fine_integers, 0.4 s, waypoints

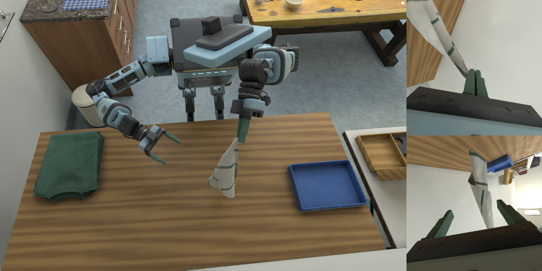R 579 -215 280, 55 80 -25, -82 57 0, 100. L 683 25 533, 79 -26 -56, 62 33 71, 2. Base. Camera 1017 -134 1172, -49 6 -87, 11 99 1
57927,-21542,27992,-8730,16630,6760,9962,68343,2504,53341,13806,17112,4110,183,0,0,0

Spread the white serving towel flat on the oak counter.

57929,-21472,27994,-8736,16628,6756,9962,68322,2526,53324,13798,17107,4115,0,-1,21,0
